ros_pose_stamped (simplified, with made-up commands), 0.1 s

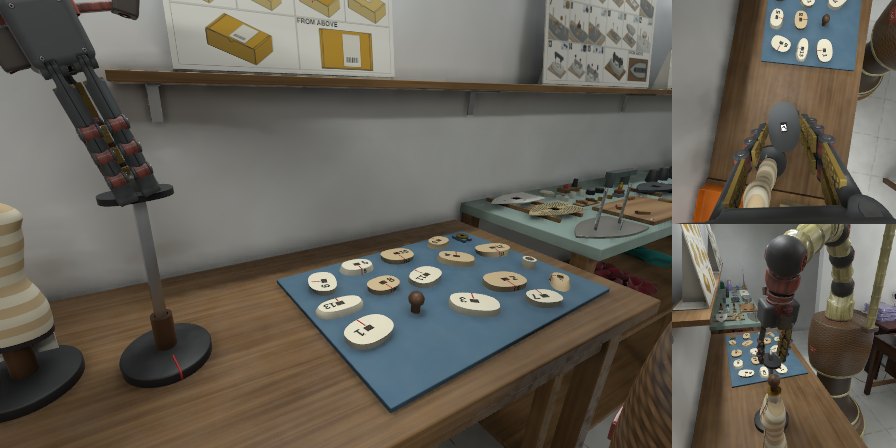R 619 438 265, 2 -28 -96, -100 -7 0, 51. Camera 148 473 355, 76 -55 -34, -58 -81 1
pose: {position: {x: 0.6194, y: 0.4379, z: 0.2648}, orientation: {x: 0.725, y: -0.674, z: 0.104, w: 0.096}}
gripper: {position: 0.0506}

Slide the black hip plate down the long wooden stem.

pose: {position: {x: 0.6198, y: 0.4387, z: 0.2229}, orientation: {x: 0.726, y: -0.674, z: 0.103, w: 0.095}}
gripper: {position: 0.0454}
